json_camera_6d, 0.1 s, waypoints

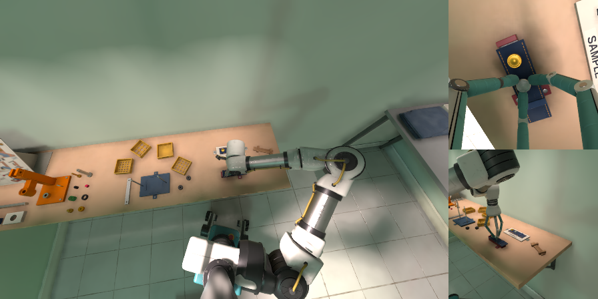R 49 130 942, 0 44 90, 69 -66 32, 17, tips 0 -14 199, 12 8 199, -14 8 199. Base. Camera 953, 0 -43 -90
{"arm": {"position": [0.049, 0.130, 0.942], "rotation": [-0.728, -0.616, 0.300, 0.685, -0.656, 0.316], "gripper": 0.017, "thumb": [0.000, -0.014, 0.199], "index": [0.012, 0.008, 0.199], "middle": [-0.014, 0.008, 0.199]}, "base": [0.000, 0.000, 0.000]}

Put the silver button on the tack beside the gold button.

{"arm": {"position": [0.049, 0.132, 0.946], "rotation": [-0.729, -0.618, 0.295, 0.685, -0.657, 0.316], "gripper": 0.002, "thumb": [0.000, -0.008, 0.198], "index": [0.003, 0.003, 0.196], "middle": [-0.005, 0.003, 0.195]}, "base": [0.000, 0.000, 0.000]}
